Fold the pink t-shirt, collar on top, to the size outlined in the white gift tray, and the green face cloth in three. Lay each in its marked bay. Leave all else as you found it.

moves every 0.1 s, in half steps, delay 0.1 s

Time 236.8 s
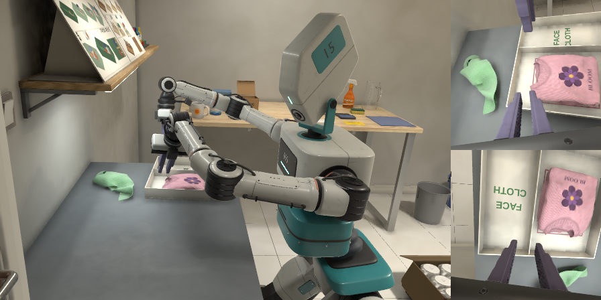C519 R446628616500599486498486401036e516585640 L451627564474582551596513526016e503589465

L502496455489504502500e506484473
L502498472494504501500
L501500486
hold
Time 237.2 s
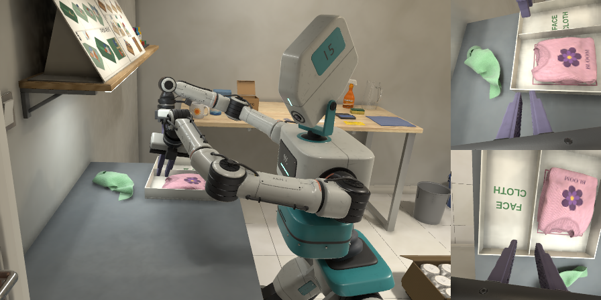C519 R446628616501599486498486401036e516585640 L452626554474585546596517522016e503587459

hold
hold
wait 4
R498500500500500502500 L498500498500498500520
R495498497501502504500 L495500495502494500500
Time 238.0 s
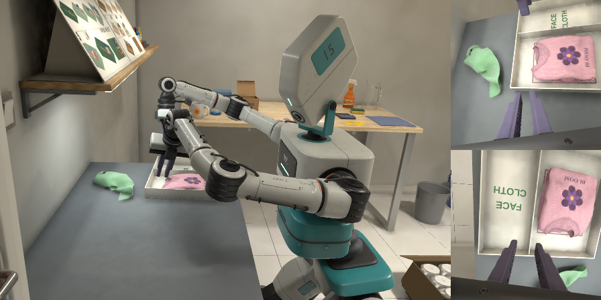C519 R446628616500599486498486401036e516585640 L452626554475585546596517522016e503586459

R489498495502502509500 L488500491504490501500
R485496493504502511500 L482502488504486499500
R480496489505502515500 L475504484507480497500
R474496486506502518500 L469504485509476498500
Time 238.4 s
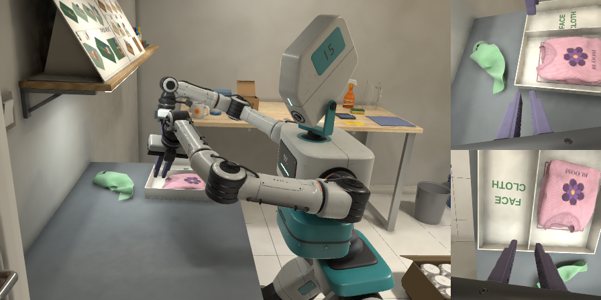C519 R444628615493599489497488401036e517585641 L449626552471584546594516530016e504587457

R471496483506504520500 L466506486511474498500
R470498485506504520500 L465508490509474498500
R470498485508504520500 L465510492509474498500
R469500483508502520500 L464510494511474498500
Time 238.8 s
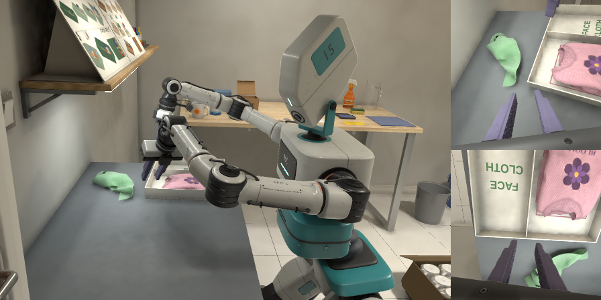C519 R438627612479597494496493400036e518586642 L441627549463581545586512549036e504588455

R469500481506502520500e502500502 L462512496510474500500
R469500481506504520500e503498503 L459514499510474500500
R467502481505504522500e503498503 L459518507510476502500
R466506478504504521500e502506502 L459524511510476502500
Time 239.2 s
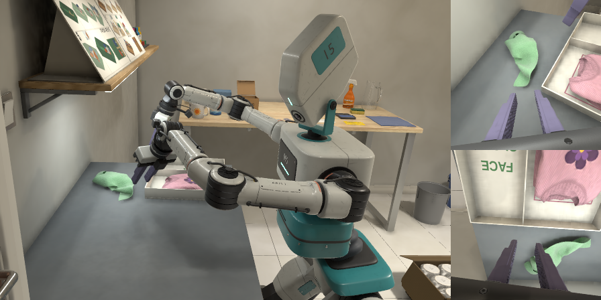C519 R431627607464593499494497400036e518586643 L433630548455578543575507566036e503590456

R466508476504504521500 L455530517509474504500
R466510476504502521500 L453534520509474504500
R466514478505502522500 L456538525511474505500
R465516480506504520500 L458542524509476504500
